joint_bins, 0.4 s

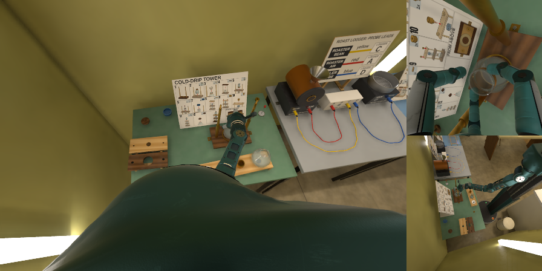R joints 39 20 53 88 -18 87, 556 -305 862, 51 -18 -84, -79 29 -54, 45, tips 0 -25 150, 29 17 152, -29 17 152. Torso joints 804. Base. Camera 93 -16 1680, 46 -12 -88, -25 -97 0

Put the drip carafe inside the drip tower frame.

128 132 113 161 127 93 51 128 128 128 128 128 128 128 128 128 128 128 128 128
